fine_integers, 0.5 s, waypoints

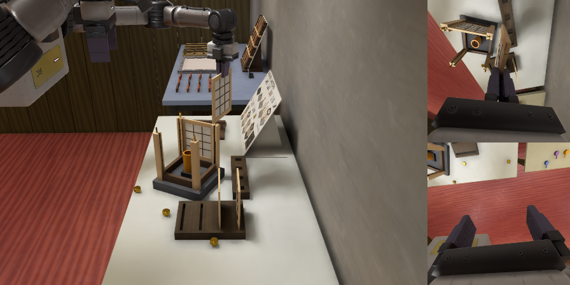R 319 -227 642, 0 0 -100, 9 -100 0, 94. L 574 257 441, 0 0 -100, 90 -44 0, 5. Base. Camera 577 -1088 854, -3 89 -45, 100 2 -2
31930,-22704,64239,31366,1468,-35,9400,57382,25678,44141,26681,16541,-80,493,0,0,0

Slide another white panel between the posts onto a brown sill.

31941,-22703,64250,31365,1469,-33,9400,57415,25774,42975,26669,16552,-55,0,2,-18,-2
